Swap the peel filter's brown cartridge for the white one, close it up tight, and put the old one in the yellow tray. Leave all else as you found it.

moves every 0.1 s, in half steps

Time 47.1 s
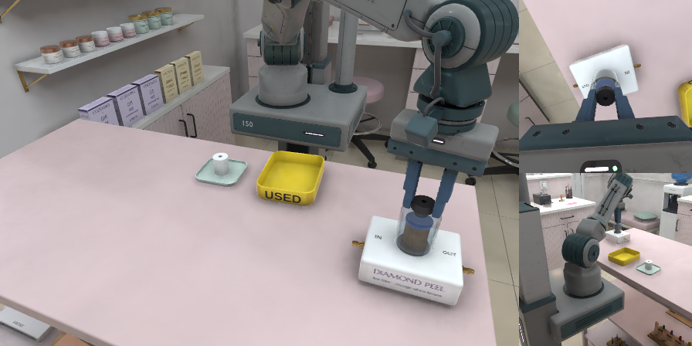C533 R554581350499600500413500549028e512512426

R501498501501382499500
R501498501500392500500
R501498501499430499500
hold
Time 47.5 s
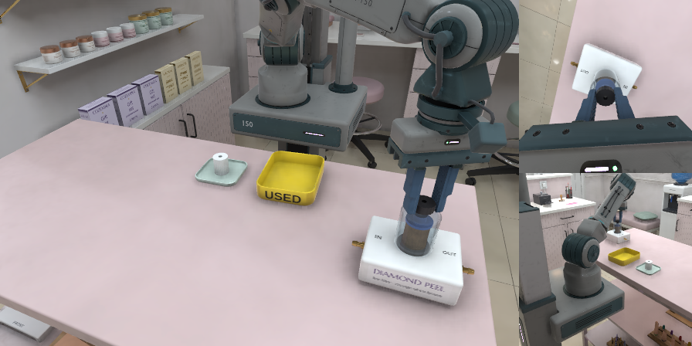C533 R554581350500600500401499489028e510514425

hold
hold
R500498503501500499515
R500498503501500499511
hold
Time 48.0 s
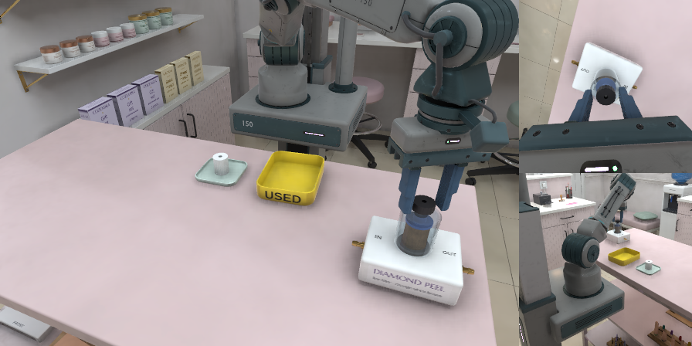C533 R555581350500600500401500489039e509514425

R499502499500500500500
R500502500500524500500
R500500500500568500500e504496502
R500498500500602500500
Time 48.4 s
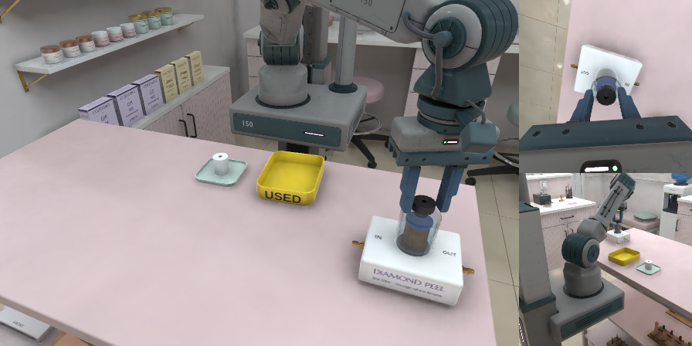C533 R555581350500600500400500509039e510514425

R499500499500614500500
R500500500500616500500
R500498500500616500500
R499498501501616501500
